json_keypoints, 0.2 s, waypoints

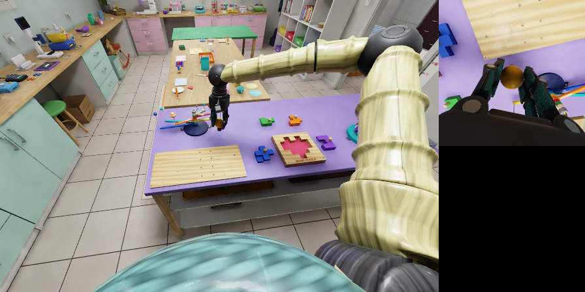R 750 -204 156, 0 0 -100, 61 79 0, 40. Base. Camera 127 -23 679, 66 -19 -73, -28 -96 0
{"arm": {"points": [750.6, -203.6, 275.7, 731.8, -227.6, 155.8, 768.4, -179.9, 155.6]}, "base": [0.0, 0.0, 0.000]}

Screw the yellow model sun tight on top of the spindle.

{"arm": {"points": [787.6, -182.6, 301.3, 771.2, -204.4, 181.4, 804.3, -161.2, 181.3]}}
